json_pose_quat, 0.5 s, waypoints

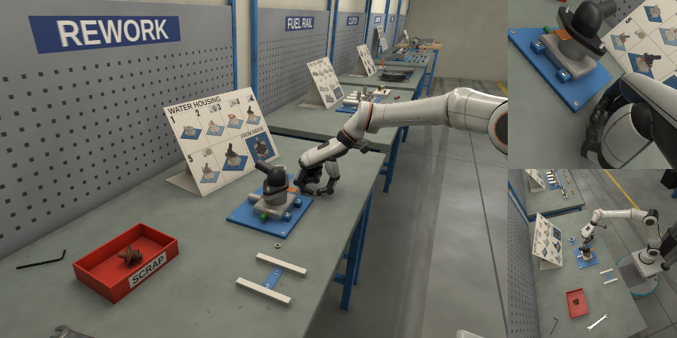R 614 -297 877, -1 1 -100, 95 32 0, 0, tips 24 52 154, 26 80 156, 9 62 94, -14 58 84, -31 58 76. Base. Camera 349 588 1396, 44 -79 -43, -88 -48 0
{"arm": {"position": [0.614, -0.297, 0.877], "rotation": [0.006, -0.583, -0.813, -0.002], "gripper": 0.000, "thumb": [0.024, 0.052, 0.154], "index": [0.026, 0.080, 0.156], "middle": [0.009, 0.062, 0.094], "ring": [-0.014, 0.058, 0.084], "little": [-0.031, 0.058, 0.076]}, "base": [0.000, 0.000, 0.000]}

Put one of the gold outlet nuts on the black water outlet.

{"arm": {"position": [0.616, -0.295, 0.922], "rotation": [0.006, -0.586, -0.810, -0.002], "thumb": [0.025, 0.055, 0.154], "index": [0.027, 0.077, 0.155], "middle": [0.009, 0.063, 0.092], "ring": [-0.014, 0.060, 0.081], "little": [-0.030, 0.059, 0.074]}}
